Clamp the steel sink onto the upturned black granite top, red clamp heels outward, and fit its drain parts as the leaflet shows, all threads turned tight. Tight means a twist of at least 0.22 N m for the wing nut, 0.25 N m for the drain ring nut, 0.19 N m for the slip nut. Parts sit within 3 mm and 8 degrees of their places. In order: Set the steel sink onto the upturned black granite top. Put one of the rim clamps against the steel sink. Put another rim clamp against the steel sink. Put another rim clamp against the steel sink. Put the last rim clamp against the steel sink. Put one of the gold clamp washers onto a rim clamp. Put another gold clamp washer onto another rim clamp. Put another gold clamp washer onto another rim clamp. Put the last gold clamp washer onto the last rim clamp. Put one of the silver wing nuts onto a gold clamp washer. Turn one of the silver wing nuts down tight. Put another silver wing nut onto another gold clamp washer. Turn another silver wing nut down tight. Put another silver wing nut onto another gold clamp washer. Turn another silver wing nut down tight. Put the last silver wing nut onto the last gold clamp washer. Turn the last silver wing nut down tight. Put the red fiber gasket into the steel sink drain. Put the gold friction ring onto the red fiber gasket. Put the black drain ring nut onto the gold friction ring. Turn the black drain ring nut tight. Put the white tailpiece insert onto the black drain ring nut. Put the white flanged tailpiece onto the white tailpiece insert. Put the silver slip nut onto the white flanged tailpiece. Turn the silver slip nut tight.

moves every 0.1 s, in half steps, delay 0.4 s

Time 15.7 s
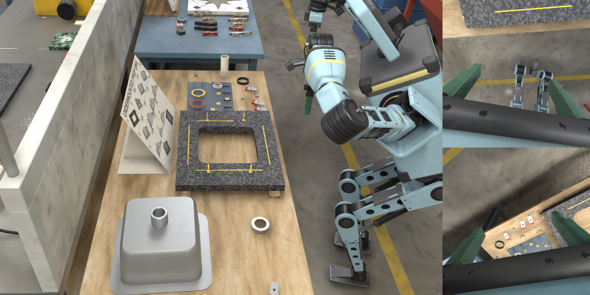C539 R596685645501600499474499403110e637653707 L581701559501600500526500597110e588665483

hold
B503501502
B511505507
B521511514
B531517520
B540522526
B548525530
B553528534
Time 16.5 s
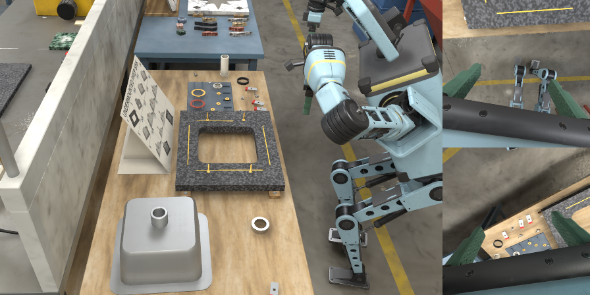C539 R593684643500600499475499403110e634653706 L579700557500600500525500597110e587665482

B555530536
B556530537
B555530536
B552528534
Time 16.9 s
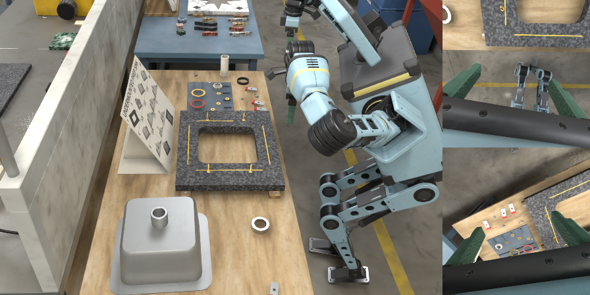C539 R567684630500600499483499401110e606653697 L561701543501600500517500599110e577665470

B548526531
B541522527
B533517522
B524512516
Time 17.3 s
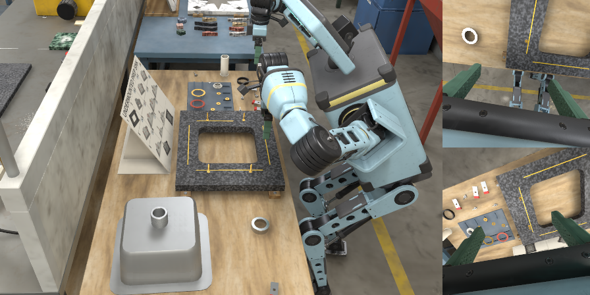C539 R535685609501600499495499400110e567653681 L539701522501600500505500600110e563665452

B514507509
hold
hold
hold
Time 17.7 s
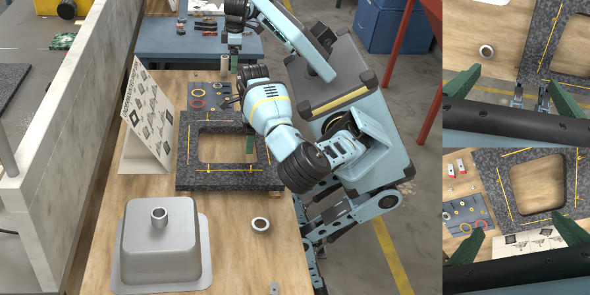C539 R515685593501600500502500400110e539653665 L526701506501600501498499600110e554665437

hold
hold
hold
hold
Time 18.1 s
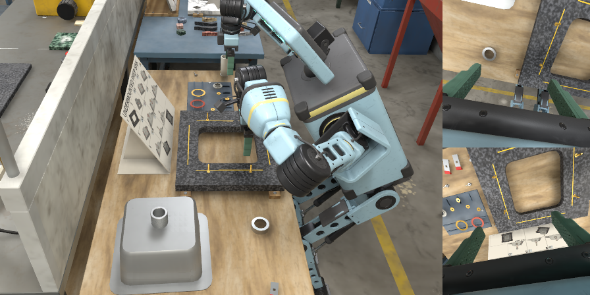C539 R513684591501600499503499400110e534653662 L525701504501600500497500600110e553665434

R491500515500498500500 L487504489500500500462
R479502532500496500500 L466510473
R463504559500494500500 L438518451
R451504584500490500500 L416524433
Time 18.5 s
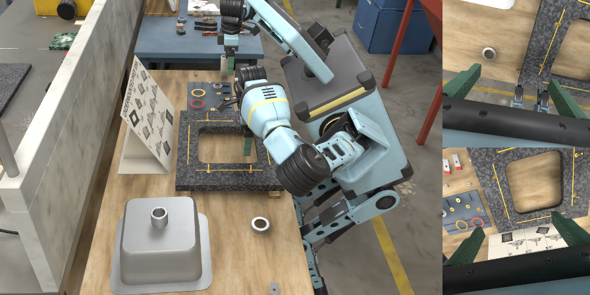C539 R513685591501600499503499400110e534653662 L525701504501600500497500600110e553665434

R455506604500488500500e527530556 L405526422
R472506613502486500500e537530561 L401528418
R508504612502484502500e550532568 L401528418e488516503
R545506603502482500500e562534573 L399530418e483512510
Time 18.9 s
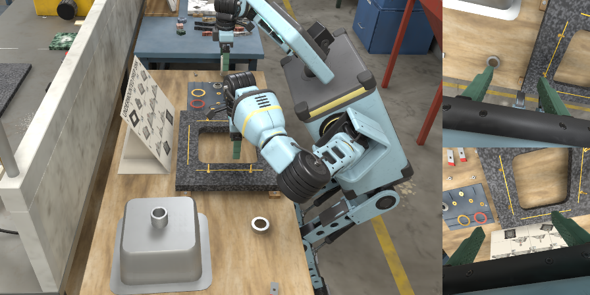C539 R507685600501600499507499400110e535657666 L515704496501600501497499600072e553668432

R581506579500484500500e570530568 L399528418e473510518
R603506553500486500500e577522560 L401528420498500502500
R603504531502490500500e572512546 L407526424
R594504518502492500500e561508533 L416522433
